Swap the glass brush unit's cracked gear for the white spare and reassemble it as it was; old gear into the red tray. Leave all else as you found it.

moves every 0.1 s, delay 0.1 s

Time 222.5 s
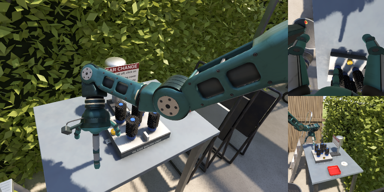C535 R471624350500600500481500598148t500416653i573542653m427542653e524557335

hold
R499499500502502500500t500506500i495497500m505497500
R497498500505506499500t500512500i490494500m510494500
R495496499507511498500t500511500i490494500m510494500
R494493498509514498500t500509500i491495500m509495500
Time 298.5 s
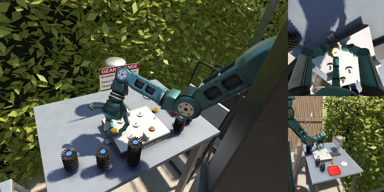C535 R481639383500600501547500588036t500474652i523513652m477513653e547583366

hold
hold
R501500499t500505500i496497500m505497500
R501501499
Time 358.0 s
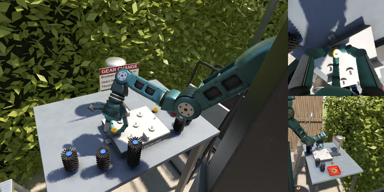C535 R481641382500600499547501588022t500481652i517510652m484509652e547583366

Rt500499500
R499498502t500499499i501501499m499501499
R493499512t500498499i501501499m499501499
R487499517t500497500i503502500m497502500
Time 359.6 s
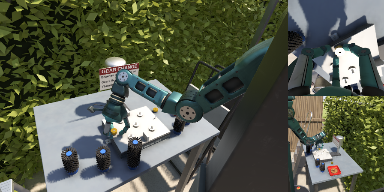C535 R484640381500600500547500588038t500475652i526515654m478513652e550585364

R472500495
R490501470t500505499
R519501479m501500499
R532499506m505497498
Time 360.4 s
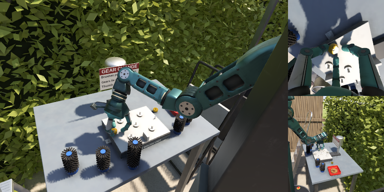C535 R481640385500600499547501588039t500469654i523513652m478513652e545581368

R518502479m501500500
R532500507
R510499525
R478501523t500499500
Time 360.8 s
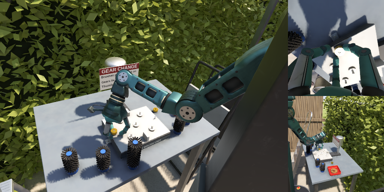C535 R484640381500600500547500588039t500474652i526515653m477513652e550585364

R471500495
R490501470t500505498
R519501479
R533499507t500501500
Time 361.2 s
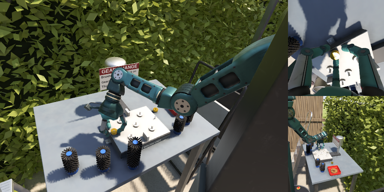C535 R478641381501600500547500588040t500473652i523513652m473516653e545582365

R510499525
R477501523
R471500495
R489501470
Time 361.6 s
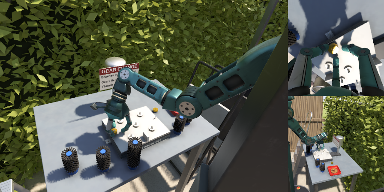C535 R481640385500600499547501588040t500469654i523513652m477513652e545581368

R519501479
R533499507
R510499525
R478501525
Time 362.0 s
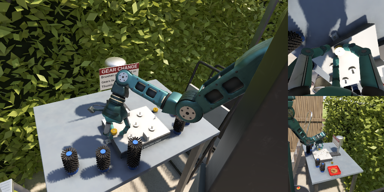C535 R484640381500600500547500588039t500474652i526515653m477513652e550585364

R477500507
R497501490
R508501484
hold
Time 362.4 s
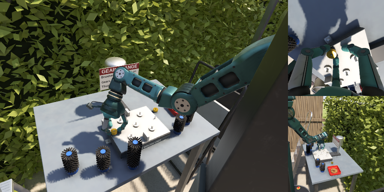C535 R479641385501600500547500588036t500473653i523513652m477513652e545582367

R503498498
hold
hold
hold
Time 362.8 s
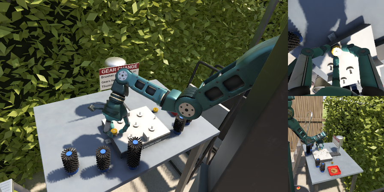C535 R481640382500600500547500588036t500474652i523513652m477513652e547583365

R499500500
R500500500
R500500500
hold
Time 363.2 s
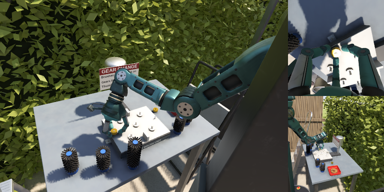C535 R481641382500600500547500588036t500474652i523513652m477513652e546583366

hold
R492500512
R486500517
R490499493
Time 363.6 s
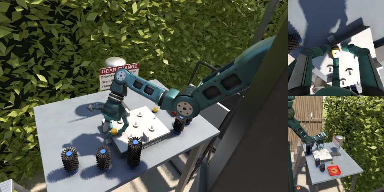C535 R479641384500600500547500588036t500474652i523513652m477513652e545582367

R502500467
R521500477
R532500507m506497499
R508501525m502499500
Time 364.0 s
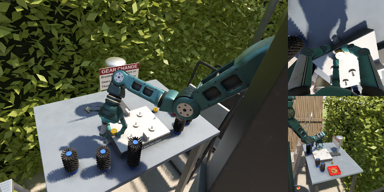C535 R480641379500600500547500588038t500474652i524514652m476514653e547584364

R477501523
R472499496
R491500470
R519501477
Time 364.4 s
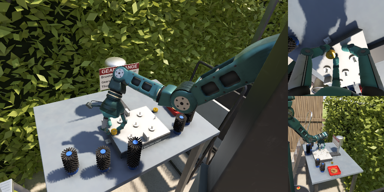C535 R478641385500600500547500588038t500473653i523513652m476514653e543580368

R532500502
R508499523
R477501522
R472500496
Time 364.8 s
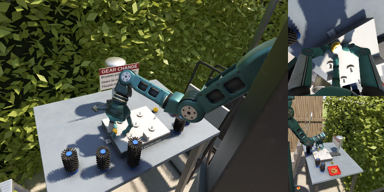C535 R484641383500600500547500588037t500473653i524514652m477513653e549584366

R489500470
R518501478
R533501498
R509499521m503498499
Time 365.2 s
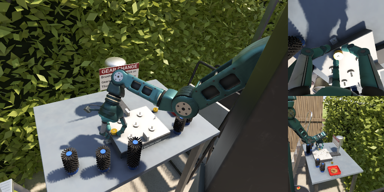C535 R480641380501600500547500588038t500474652i523513652m475514653e547584364

R478501524m501499500
R478500508
R496500491
R508501484m499500500
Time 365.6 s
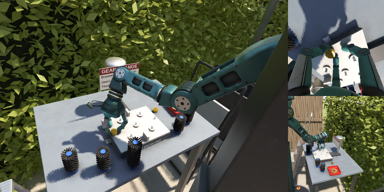C535 R479641386500600500547500588037t500473653i523513652m478513653e543580369

hold
hold
hold
hold
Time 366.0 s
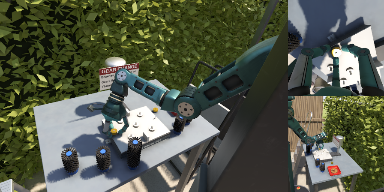C535 R481641382500600500547500588036t500474652i523513652m477513653e546583366

hold
hold
R501499500
hold
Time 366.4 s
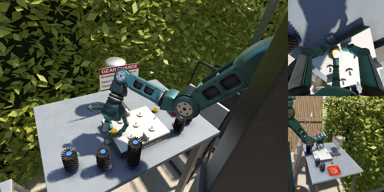C535 R480641383500600500547500588036t500474652i523513652m477513653e546583366

hold
hold
R500501500t500503500i498499500m503498500
R500501500500498500500t500505500i496498500m505497500
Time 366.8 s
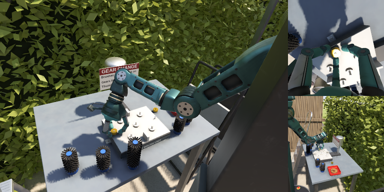C535 R480641383500600500547500588036t500474652i523513652m477513653e546583366

R501501499500488500500t500505500
R500501500500477500500t500505500i496498500m505497500
R500501500500471500500t500500499i496498500m505497500
R500501501500472500500t500499500m501500500
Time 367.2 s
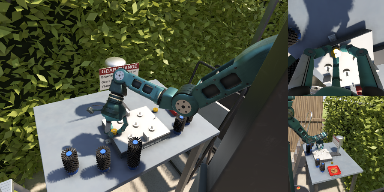C535 R481641382500600500526500597026t500479653i518511652m481511653e542579368

R499501501500483500500t500501500i499500500m502499499
R498501501500497500500t500514495i485491492m516490491
R499501500500521500500t500526487i471483480m531482479
R499501500500543500500t500533479i464479469m539478467
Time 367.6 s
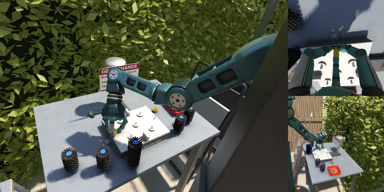C535 R481641383500600500507500600023t500479652i516509652m483510652e539577369

R499500500501555501500i465480470
R499500500501558501500
R499500500500557501500
R499500501500557501500
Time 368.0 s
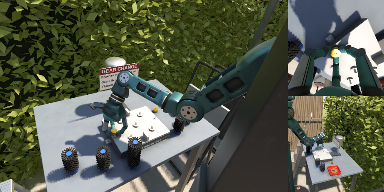C535 R481642383501600500570499571021t500481652i515509651m484509652e550586363

R499500501501558501500
R499499502501554501500
R499499502500535501500
R500499501500515501500t500529482i463479469m538479469
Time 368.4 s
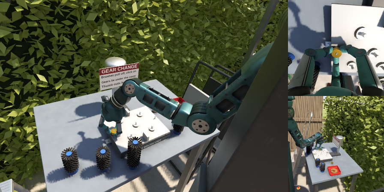C535 R480642382500600500600500501020t500483651i516510651m484509652e558591356

Rt500527483i465481471m540478468
hold
Rt500521488i473485480m532482478
R500500499t500508497i490494495m512493495
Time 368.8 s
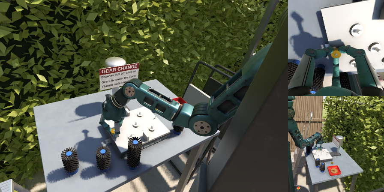C535 R480641383500600500599500490020t500484650i514508651m482511652e559591355

R500501499t500499500i501500500m500500501
Rt500499500m499500500
Rt500498500i501501500m499500500
R500502498500501499500t500499499i501501499m499501499
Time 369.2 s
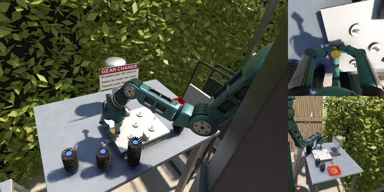C535 R481641383499600500599501489024t500481651i516509652m480512653e559591355

Rt500494500i505503500m496502500
Rt500488501i513507500m490506500
Rt500486501i517510500m486508500
R501496500t500490501i511506501m486508500
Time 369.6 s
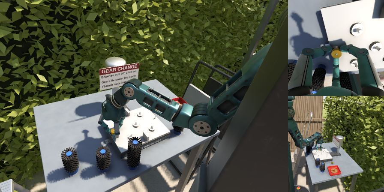C535 R480641383500600500599500488035t500475651i522512652m477513652e558591355

R501491500i504502501m489506500
R501482501t500498500m498501500
R504475504m503498500
R515475514500501500500t500499500m505497500
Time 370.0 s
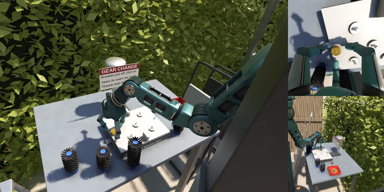C535 R481638383500600500599500488059t500465652i532518652m464521652e558591355

R527481524500502500500
R535492531
R537500534500502500500
R538505535
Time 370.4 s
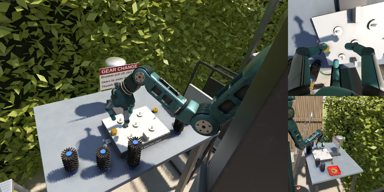C535 R491630391500600500599501486056t500464652i531518653m468518652e563592357

R537505536500502499500
R536505537500502499500
R534505539500502500500
R532506540500502500500
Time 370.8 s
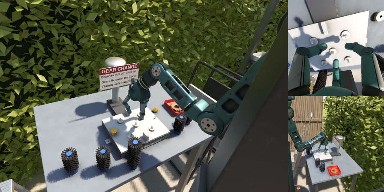C535 R507632406500600500599500483056t500464652i531518653m469518652e570593360

R530505542500502499500
R529504543500502499500
R528505543501502500500
R526511540501502500500
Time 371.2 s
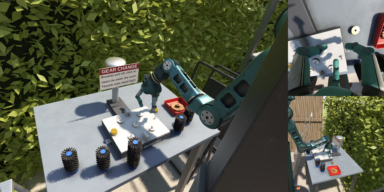C535 R520634424500600499598500480056t500464652i531518653m469518652e572592367

R523517536500502499500
R516522524
R507523511501501500500
R502516503
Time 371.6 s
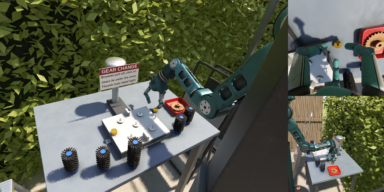C535 R530640438500600499597500478056t500464652i531518653m469518652e574590375

hold
hold
hold
hold
